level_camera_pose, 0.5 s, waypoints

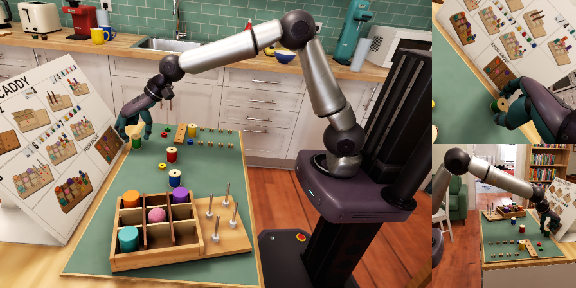R -208 412 684, 0 100 0, -95 0 -30, 42, tips 15 18 125, 24 75 126, 6 76 125, -10 40 66, -21 39 60. Base. Camera 1310, 5 52 85, 100 -10 0
R448603421500600500405500470042t500500500i500500500m500500500r500500500l500500500 B500500500

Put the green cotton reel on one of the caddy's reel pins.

R448603421500600500405500470025t500510500i500488500m500491500
